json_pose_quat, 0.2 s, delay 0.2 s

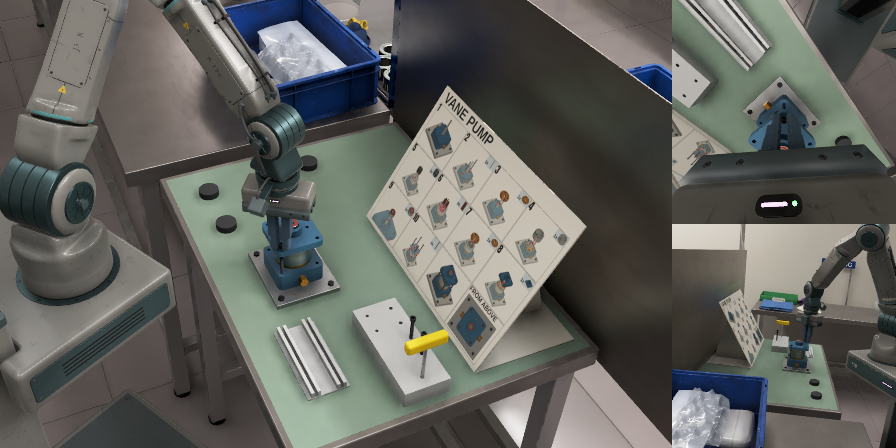R 321 -234 117, 1 1 -100, -45 89 0, 9. Base. Camera -439 -954 1047, 60 47 -65, 63 -78 1
{"arm": {"position": [0.321, -0.234, 0.117], "rotation": [0.007, -0.231, 0.973, 0.001], "gripper": 0.009}, "base": [0.000, 0.000, 0.000]}

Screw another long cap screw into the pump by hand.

{"arm": {"position": [0.321, -0.235, 0.117], "rotation": [0.009, 0.241, 0.970, 0.006], "gripper": 0.000}}
